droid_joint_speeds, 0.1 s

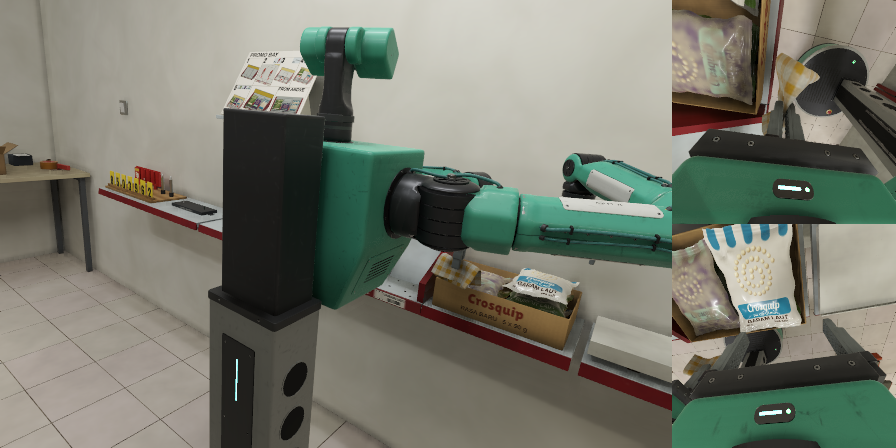R joints 95 72 -84 112 95 -99 41, 506 -404 204, 1 0 -100, 0 -100 0, 110. L joints 86 -8 -85 96 87 -98 14, 397 -180 137, -1 4 -100, -100 -1 1, 5. Torso joints 603. Base. Camera -616 -511 496, 78 57 -26, 60 -79 8

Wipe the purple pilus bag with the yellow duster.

[-0.03, 0.01, -0.02, 0.02, -0.03, 0.05, 0.00, 0.00, -0.09, -0.15, 0.00, -0.16, -0.11, -0.02, -0.02, 1.00, 0.024, 0.000, 0.000, 0.00]
